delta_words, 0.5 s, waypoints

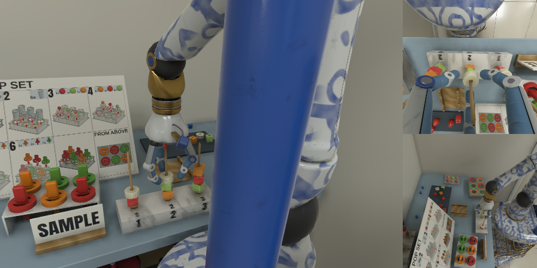R -62 328 531, 0 100 1, -100 0 7, 45, tips 0 -30 146, 27 15 147, -26 15 147. Base. Camera 438, 2 40 92, 100 -5 0

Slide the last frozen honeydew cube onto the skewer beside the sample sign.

R right 1 up 72 away 1 close 6t500503499i496499499m503498499
